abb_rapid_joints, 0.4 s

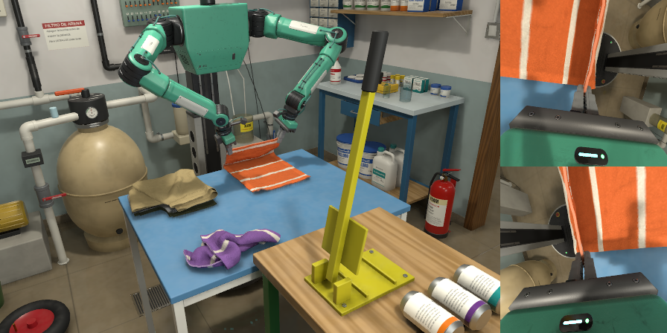R joints 77 33 -123 106 -88 45 -21, 398 -103 928, -29 27 -92, 95 -1 -31, 4. L joints 77 40 -123 107 92 -46 -28, 400 155 926, -28 -27 -92, -96 1 29, 3. Torso joints 865. Base. Camera 1905 -784 1586, -81 42 -41, 48 88 -5
T_ROB_R: MoveAbsJ [76.9,33.4,-123.1,105.5,-88.3,44.8,-21.2], vmax, fine, tool0;
T_ROB_R: g_MoveTo 4.3;
T_ROB_L: MoveAbsJ [76.7,40.4,-123.2,106.7,91.7,-45.6,-28.3], vmax, fine, tool0;
T_ROB_L: g_MoveTo 2.9;
Set_torso [864.7];
Set_base [0.0,0.0,0.0];

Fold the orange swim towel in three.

T_ROB_R: MoveAbsJ [70.3,29.9,-117.8,89.8,-69.7,54.8,-39.0], vmax, fine, tool0;
T_ROB_R: g_MoveTo 6.6;
T_ROB_L: MoveAbsJ [70.4,35.5,-118.1,90.5,110.2,-56.2,-44.6], vmax, fine, tool0;
T_ROB_L: g_MoveTo 0.0;
Set_base [0.1,0.0,0.0];
